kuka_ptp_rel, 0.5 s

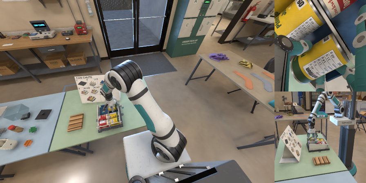R joints -32 41 103 0 36 32, 511 283 89, 0 -1 -100, 100 1 0, 55, tips 0 -36 147, 95 -30 143, 20 29 146, -20 28 146, -91 -30 145. Torso joints 718. Base. Camera 17 169 879, 61 -16 -77, -26 -97 0

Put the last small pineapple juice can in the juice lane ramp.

PTP_REL {A1 0.01, A2 1.36, A3 -0.45, A4 -0.01, A5 -0.92, A6 0.00}
GRIP(40.4)
SET_middle({middle_x 1.7, middle_y -1.1, middle_z 0.5})
